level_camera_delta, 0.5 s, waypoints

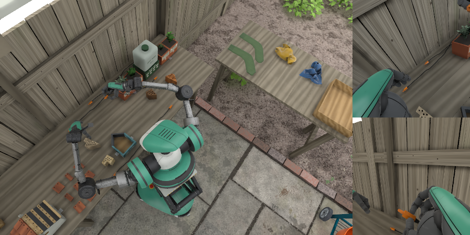R -339 1296 725, -56 68 -47, -82 -36 45, 1, tips 18 34 107, 19 56 109, 6 45 63, -10 43 57, -22 42 51. L -456 1372 530, 19 97 13, 59 -1 -81, 96, tips 15 12 123, 21 -106 124, 4 -106 125, -13 -107 122, -28 -104 102. Base. Camera 1678, 7 91 42, 100 -8 0

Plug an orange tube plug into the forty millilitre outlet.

R507381488477497515499t502515492i503485489m500500501r500500500l500500500 L500500500500500501500 B500500500
